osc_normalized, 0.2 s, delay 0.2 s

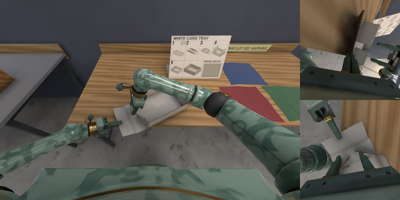R 418 95 102, -10 34 -94, 97 25 -1, 54. L 361 172 31, 41 -80 -44, 20 -39 90, 2. Base. Head 0 54. Camera 136 0 571, 58 0 -81, 0 -100 0

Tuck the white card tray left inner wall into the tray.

[0.001, 0.002, -0.005, -0.003, 0.001, 0.016, 0.02, 0.000, 0.000, 0.000, 0.000, 0.000, 0.000, 0.92, 0.000, 0.000, 0.000, 0.000, 0.000]
